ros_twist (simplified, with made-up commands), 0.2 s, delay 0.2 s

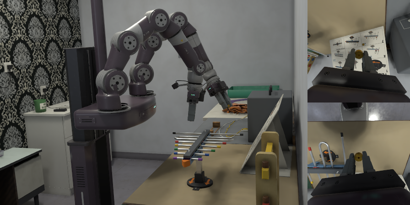R 317 71 210, -14 -3 -99, -10 99 -2, 24. L 458 288 224, 48 -30 -82, 59 81 5, 24. Base. Camera 596 -1479 535, -27 95 -16, 96 27 -6

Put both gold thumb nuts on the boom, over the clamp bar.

right_twist: {linear: {x: 0.035, y: -0.234, z: 0.004}, angular: {x: 0.00, y: 0.05, z: 0.12}}
right_gripper: {position: 0.001}
left_twist: {linear: {x: -0.040, y: -0.167, z: 0.000}, angular: {x: 0.48, y: 0.24, z: 0.42}}
left_gripper: {position: 0.000}
cmd_vel: {linear: {x: 0.000, y: 0.000}, angular: {z: 0.00}}
